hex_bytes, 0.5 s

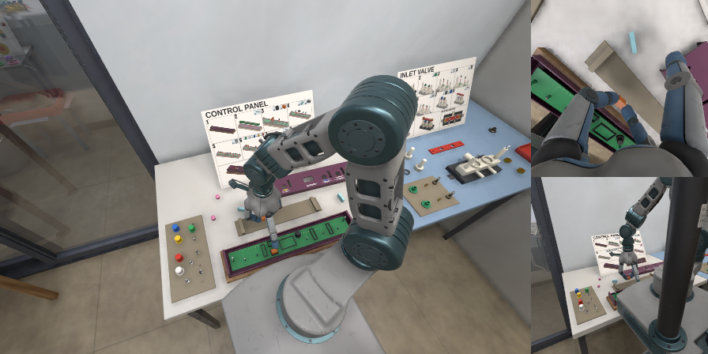R -7 689 364, 0 100 0, 93 -1 37, 14, tips 0 -15 158, 102 0 154, 0 17 158, -102 0 154. Base. Head -23 52. Camera 759, 0 79 61, 100 0 0

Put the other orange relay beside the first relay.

800800800800800800FFE8008008008008008008008008008008008006D48007FD800800
